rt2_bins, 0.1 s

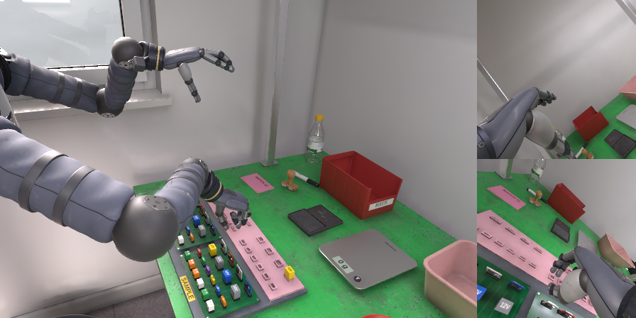R 581 -166 832, 3 -2 -100, 100 -7 3, 18, tips 14 30 124, 24 63 125, 7 63 125, -10 40 65, -21 38 58. L 587 -26 1192, 64 -19 -74, -72 20 -67, 96, tips 15 12 123, 21 -106 124, 4 -106 125, -13 -107 122, -28 -104 102. Base. Camera 239 -823 1421, 42 78 -46, 89 -46 3

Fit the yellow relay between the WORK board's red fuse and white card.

0 135 111 128 129 127 129 208 128 128 128 128 128 128 128 128 128 128 128 128 128 128 128 128 128 128 128 128 128 0 128 128 128 128 128 128 128 128 128 128 128 128 128 128 128 128 128 128
